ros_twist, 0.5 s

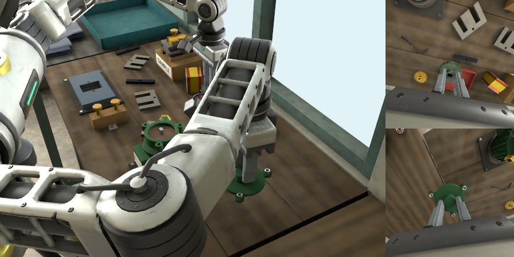R 461 -107 202, 0 0 -100, -17 99 0, 29. L 466 297 134, -1 0 -100, -34 94 0, 19. Base. Camera 326 -605 679, 8 79 -60, 99 -12 -3

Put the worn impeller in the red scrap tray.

right_twist: {linear: {x: 0.000, y: 0.000, z: 0.000}, angular: {x: 0.00, y: 0.00, z: 0.00}}
right_gripper: {position: 0.000}
left_twist: {linear: {x: 0.101, y: 0.136, z: -0.073}, angular: {x: 0.00, y: 0.00, z: 0.00}}
left_gripper: {position: 0.000}
cmd_vel: {linear: {x: 0.000, y: 0.000}, angular: {z: 0.000}}
